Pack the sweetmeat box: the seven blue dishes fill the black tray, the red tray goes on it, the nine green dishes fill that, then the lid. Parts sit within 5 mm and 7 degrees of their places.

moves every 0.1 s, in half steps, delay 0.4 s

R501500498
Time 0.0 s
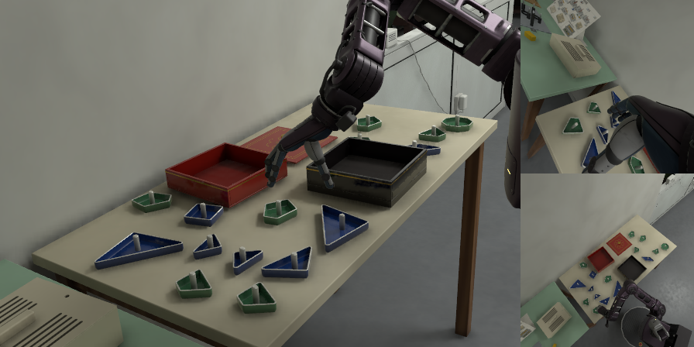C524 R507606488500600500403500526080t513490603i518589604m503590605r489590602l476588586e553533540

hold
Ri501500500r500491501l500498501
Rm501500500r500464495l502480506
Ri502500500m502500500r502447473l505455497
Rr502458456l506449473
Rr502481463l503469461
Rl502491469
Rl500500489
Rt500501500i500499500m500499500r500501496l501500496
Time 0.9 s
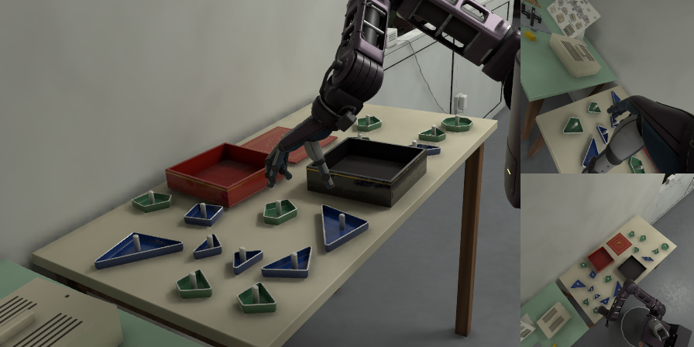C524 R507606488500600500403500526080t513490603i519589604m505590605r490542586l480552589e553533540

R498504503500498500500t500512501i500485501m500488500r500501497
R489514512500494500500t500512501
R476532527502486501500t500514501i500488500m500488500
R465548542500474503500t500513500i500489500m500488500
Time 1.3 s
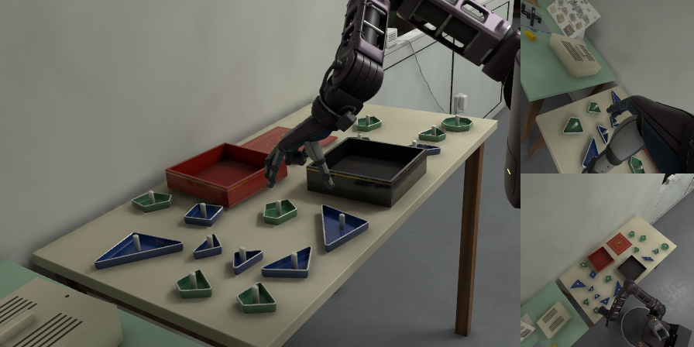C524 R507606488500600500403500526080t513489603i520589604m505590605r491533558l482532552e553533540

R455564556500466503500t500513500i500488500m500488500
R447574568500462503500t500512500i500488500m500488500e501562564
R442580571499460504500t500511500i500489500m500488500e502572563
R441582573499458504500t500510500i500495500m500489500e505584562
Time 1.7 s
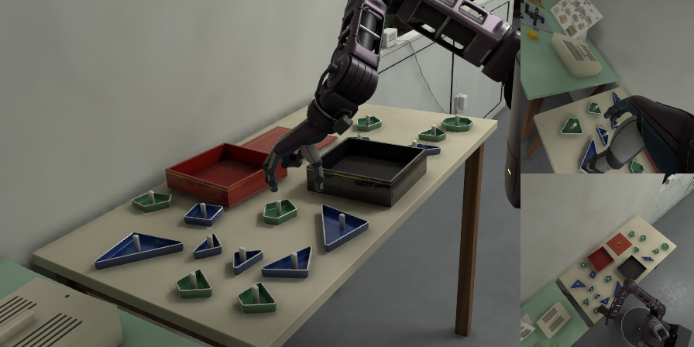C524 R504611492500600500402500518058t513504605i520573605m505576605r492534556l482532551e552539546

R443582573499458504500t500503500i500496500m500494500e506590553
R444582571499460504500t500503500m500497500e504594540
R450576560499464504500t500506498i500495499m500497499r500500499l500501499e501590526
R462566547499470504500t500501500i500499500m500499500r500500499e499576512
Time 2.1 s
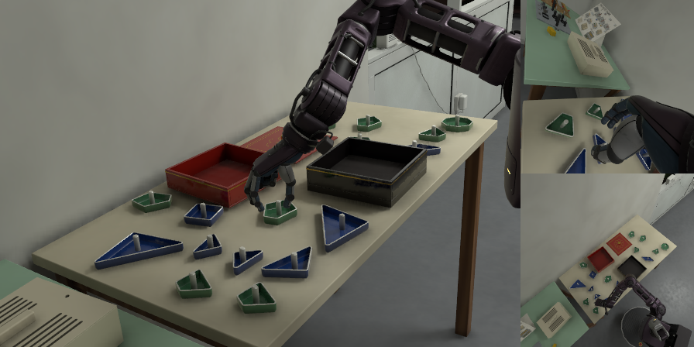C524 R492626507498600499401498490027t513519605i520558606m505560606r492534556l482532551e552554559

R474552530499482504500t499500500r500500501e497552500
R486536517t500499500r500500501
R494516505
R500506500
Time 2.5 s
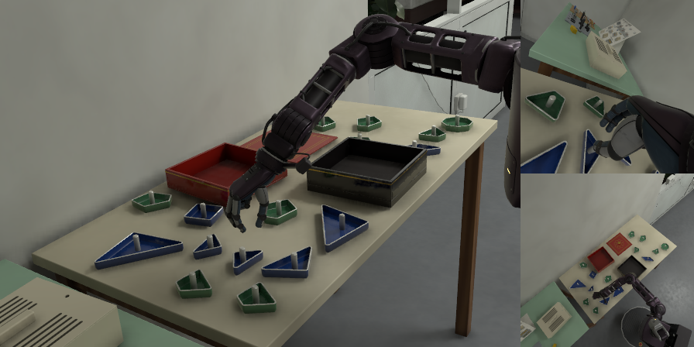C524 R481643521497600498407496463017t513525604i520554605m505554605r492534555l482533550e553572565

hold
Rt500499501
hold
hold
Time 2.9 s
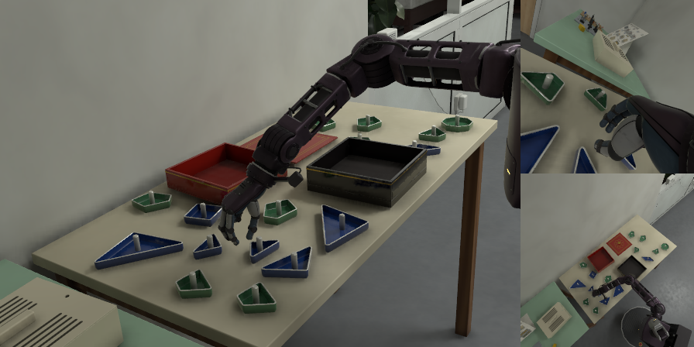C524 R478650524495600498410495458018t513524604i520555605m505555605r492534556l482533550e552576564

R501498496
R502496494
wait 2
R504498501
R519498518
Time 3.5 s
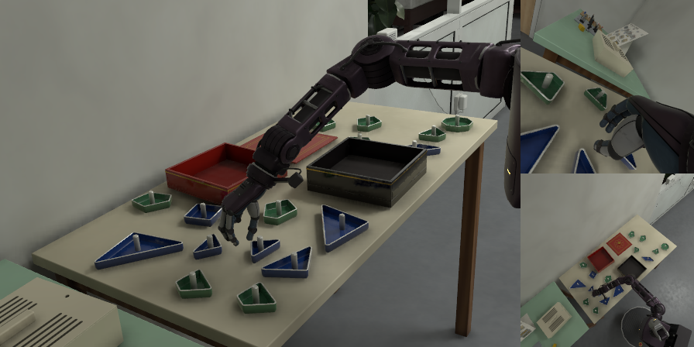C524 R478650524495600498409495458019t512523605i520555605m505555605r492534556l482533550e552576564

R533498536
R542500545500502500500
R541500542500504500500
R527498524
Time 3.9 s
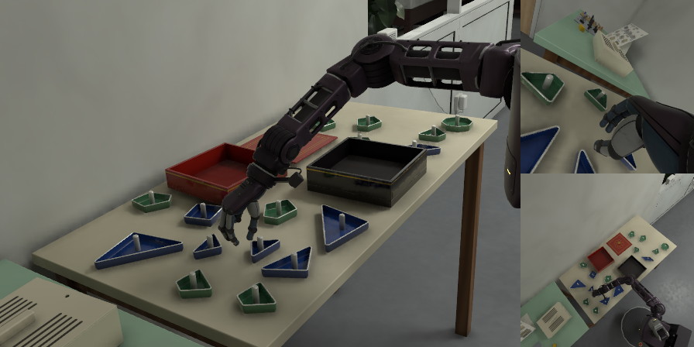C524 R478650525495600498409495458019t512523605i520555605m505555605r492534556l482533550e553575566

R510498507
hold
hold
R504504501501500498500
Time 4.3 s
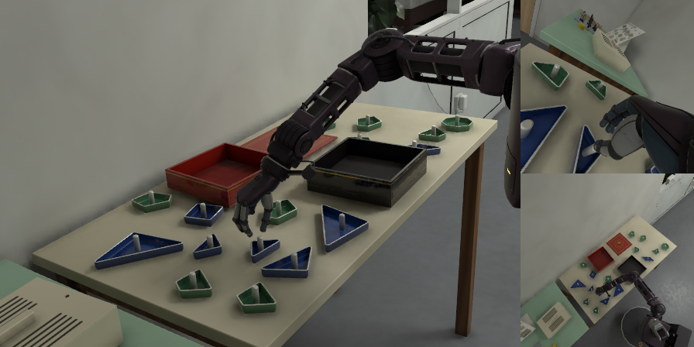C524 R486650534495600498409494460019t512523605i520555605m505555605r492534556l482533550e560575574

R507510505503502500500
R507516505
R503518500e495506497
R501522498
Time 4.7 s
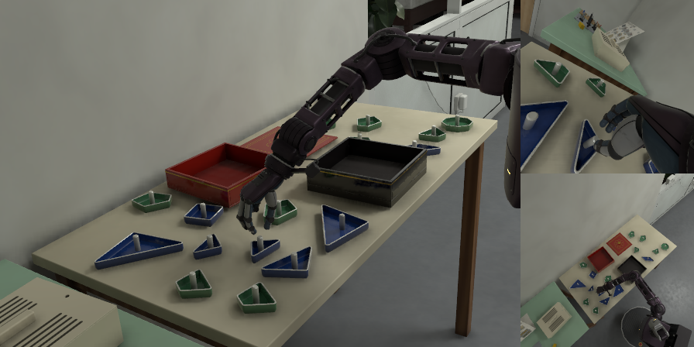C524 R487650534495600498409495460019t512523605i520555605m505555605r492534556l482533550e560575574

R500524497
R501520498
R501512498
R501504498500500500500
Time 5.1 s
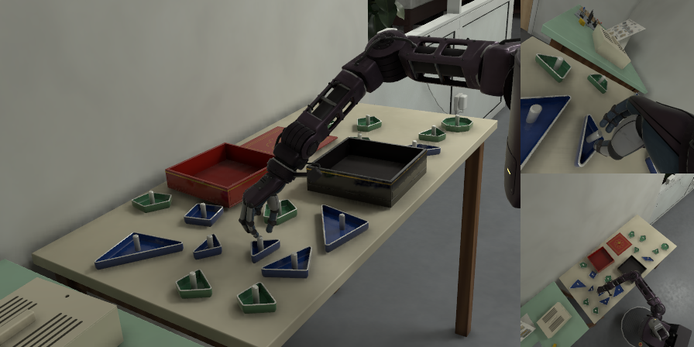C524 R487654535495600499408495460019t512523605i520555605m505555605r492534556l482533550e560576573

hold
hold
Rt500507500i500495500m500495500
hold
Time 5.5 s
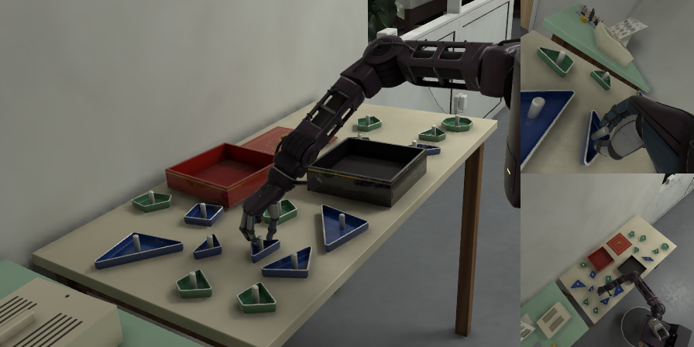C524 R487658535495600499408495460019t512523605i520555605m505555605r492534556l482533550e559579573

Rt500507500i500494500m500494500
Rt500506500i500494500m500494500
Rm500494500
Rt501505498i499497499m500498499r500500499
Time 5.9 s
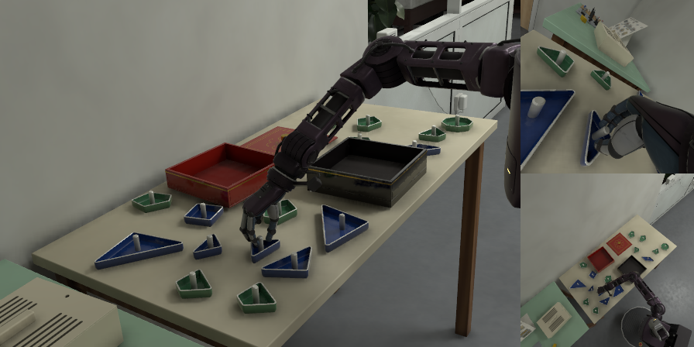C524 R487658535496600499408495460011t512528605i520552606m505551606r492534556l482533550e559579573

R503498500t501507497m500499498r500500498l500500499
R503490500r500500497l500500498
R502476497t500506498
R504460491500498500500m500498499r500500498l500500498e507482510
